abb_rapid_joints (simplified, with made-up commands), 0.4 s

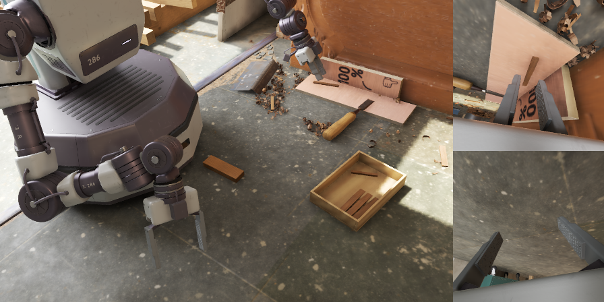R joints 20 21 -36 111 2 -110 46, 505 -215 103, 34 -34 -88, 31 92 -24, 104. L joints 17 88 -70 80 -7 1 100, 371 659 41, 49 12 -87, -23 97 0, 28. Torso joints 15. Camera 980 -510 862, -52 54 -66, 77 63 -10
T_ROB_R: MoveAbsJ [20.4,21.4,-35.9,111.2,2.0,-109.8,45.8], v10, fine, tool0;
T_ROB_R: g_MoveTo 104.0;
T_ROB_L: MoveAbsJ [16.7,87.8,-69.6,80.4,-7.4,0.5,99.8], v10, fine, tool0;
T_ROB_L: g_MoveTo 27.6;
Set_torso [15.1];

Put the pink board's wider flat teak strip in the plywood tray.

T_ROB_L: MoveAbsJ [17.9,84.6,-68.6,76.4,-9.4,1.3,98.2], v40, fine, tool0;
